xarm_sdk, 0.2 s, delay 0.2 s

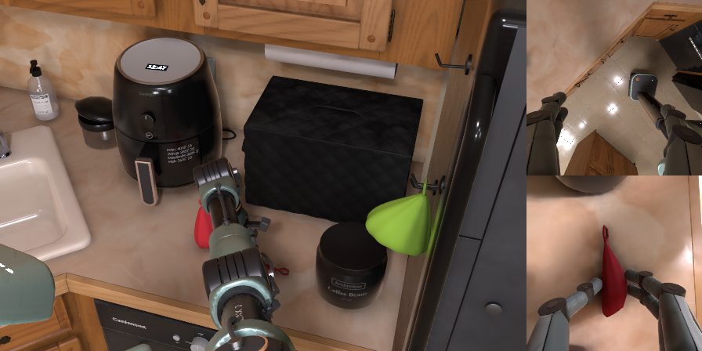R 581 -487 21, -21 -21 -96, -71 70 0, 31, tips 0 -25 146, 12 22 147, -12 24 147. L 324 497 589, 0 0 -100, 0 -100 0, 126, tips 0 75 145, 12 -74 147, -12 -74 147. Camera -225 -90 1027, 68 -36 -64, -47 -88 0
right.set_servo_cartesian([581.4, -487.1, 20.9, 179.9, -17.0, -134.8])
right.set_gripper_position(212)
right.move_thumb(0.0, -25.1, 145.5)
right.move_index(11.5, 22.5, 146.8)
right.move_middle(-11.5, 24.4, 146.7)
left.set_servo_cartesian([323.7, 497.2, 589.2, 180.0, 0.0, 0.0])
left.set_gripper_position(850)
left.move_thumb(0.0, 75.1, 145.4)
left.move_index(11.5, -74.1, 146.5)
left.move_middle(-11.5, -74.1, 146.5)

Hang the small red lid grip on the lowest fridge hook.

right.set_servo_cartesian([581.7, -487.3, 22.9, 180.0, -17.0, -134.8])
right.set_gripper_position(97)
right.move_thumb(0.0, -15.5, 143.0)
right.move_index(11.5, 16.2, 144.7)
right.move_middle(-11.5, 18.2, 144.6)
left.set_servo_cartesian([323.7, 497.0, 589.3, 180.0, 0.0, 0.0])
